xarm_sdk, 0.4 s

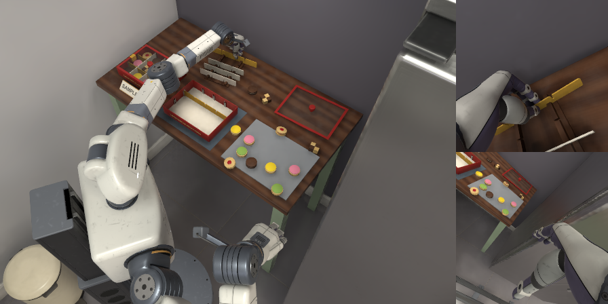R 320 -230 335, 0 0 -100, 82 57 0, 96, tips 15 -12 123, 21 106 124, 4 106 125, -13 107 122, -28 104 102. L 623 726 36, 0 0 -100, -73 -68 0, 0, tips 15 -41 125, 24 -54 126, 6 -54 125, -10 -40 64, -21 -39 58. Base. Camera 166 -507 1238, 17 52 -83, 94 -33 -1
right.set_servo_cartesian([320.2, -230.1, 335.4, 179.9, 0.0, 125.0])
right.set_gripper_position(850)
right.move_thumb(15.0, -12.0, 123.1)
right.move_index(21.1, 105.7, 124.2)
right.move_middle(4.0, 106.3, 125.3)
right.move_ring(-12.5, 106.7, 121.6)
right.move_little(-28.1, 104.4, 102.2)
left.set_servo_cartesian([622.8, 725.5, 36.4, -180.0, -0.2, -47.3])
left.set_gripper_position(0)
left.move_thumb(15.0, -41.1, 124.7)
left.move_index(23.9, -53.5, 126.2)
left.move_middle(6.2, -54.1, 125.2)
left.move_ring(-9.5, -40.1, 63.9)
left.move_little(-21.2, -39.0, 57.7)
base.move(0.0, 0.0, 0.0)

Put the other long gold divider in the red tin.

right.set_servo_cartesian([320.1, -230.3, 335.5, 179.9, 0.0, 125.0])
left.set_servo_cartesian([619.8, 722.7, 65.4, -180.0, -0.2, -47.3])
left.move_thumb(16.0, -53.5, 119.6)
left.move_index(22.4, -46.0, 123.3)
left.move_middle(6.0, -49.4, 122.9)
left.move_ring(-9.5, -40.1, 60.9)
left.move_little(-20.2, -40.0, 54.7)
base.move(-0.1, 0.2, 0.0)
